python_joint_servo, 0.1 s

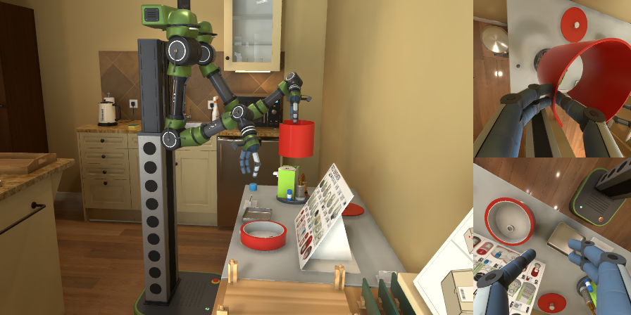R joints 17 -14 131 -24 -84 -145, 378 -355 233, 0 -1 -100, -56 83 -1, 49, tips 0 -34 146, 12 33 147, -12 32 147. L joints 1 24 106 63 -109 125, 566 101 380, 3 -30 -95, 3 -95 30, 0, tips 0 7 145, 12 -7 146, -12 -7 146. Torso joints 786. Base. Camera 485 -1900 656, -10 97 -23, 99 11 1
right.servo_j([0.293, -0.249, 2.289, -0.423, -1.468, -2.539])
right.gripper.move(0.049)
right.move_thumb(0.000, -0.034, 0.146)
right.move_index(0.012, 0.033, 0.147)
right.move_middle(-0.012, 0.032, 0.147)
left.servo_j([0.022, 0.423, 1.851, 1.100, -1.907, 2.175])
left.gripper.move(0.000)
left.move_thumb(0.000, 0.007, 0.145)
left.move_index(0.012, -0.007, 0.146)
left.move_middle(-0.012, -0.007, 0.146)
torso.move(0.786)
base.move(0.000, 0.000, 0.000)

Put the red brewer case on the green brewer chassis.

right.servo_j([0.296, -0.256, 2.284, -0.422, -1.449, -2.544])
right.gripper.move(0.050)
right.move_middle(-0.012, 0.033, 0.147)
left.servo_j([0.028, 0.420, 1.847, 1.108, -1.908, 2.165])
left.move_thumb(0.000, -0.022, 0.125)
left.move_index(0.012, 0.016, 0.132)
left.move_middle(-0.012, 0.015, 0.134)
